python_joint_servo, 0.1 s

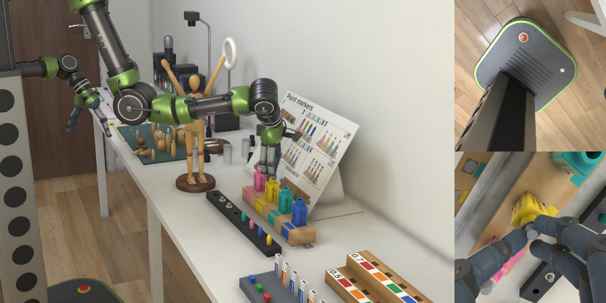R joints 47 15 87 35 -89 109, 458 -550 123, -4 -5 -100, -89 -45 6, 3, tips 0 -11 145, 12 12 147, -12 6 146. L joints -2 -43 132 34 -67 119, 235 160 102, 0 0 -100, 57 -82 0, 126, tips 0 75 145, 12 -74 147, -12 -74 147. Torso joints 686. Base. Camera -507 -1597 697, 57 74 -34, 79 -61 1
right.servo_j([0.825, 0.258, 1.525, 0.606, -1.554, 1.902])
right.gripper.move(0.003)
right.move_thumb(0.000, -0.011, 0.145)
right.move_index(0.012, 0.012, 0.147)
right.move_middle(-0.012, 0.006, 0.146)
left.servo_j([-0.028, -0.746, 2.304, 0.594, -1.170, 2.079])
left.gripper.move(0.126)
left.move_thumb(0.000, 0.075, 0.145)
left.move_index(0.012, -0.074, 0.147)
left.move_middle(-0.012, -0.074, 0.147)
torso.move(0.686)
base.move(0.000, 0.000, 0.000)

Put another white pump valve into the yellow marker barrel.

right.servo_j([0.825, 0.258, 1.523, 0.606, -1.554, 1.902])
right.gripper.move(0.001)
right.move_thumb(0.000, -0.010, 0.145)
right.move_index(0.012, 0.012, 0.146)
right.move_middle(-0.012, 0.007, 0.145)
